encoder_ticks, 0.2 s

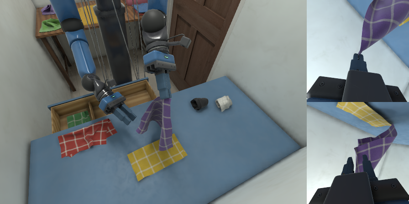R joints 0 -10 89 74 -26 73, 548 -117 929, 85 43 -29, -52 74 -43, 26. L joints -28 11 108 -15 -65 -125, 613 -10 1099, 81 -17 -56, -19 83 -53, 2. Torso joints 789. Base. Camera 860 -170 1444, -55 27 -79, 41 91 2
2042,1932,3066,2888,1749,2881,26,1730,2169,3281,1882,1308,629,2,789,0,0,2048

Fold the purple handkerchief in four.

1995,1927,3060,2889,1844,2892,26,1730,2169,3281,1883,1309,628,0,789,0,0,2048
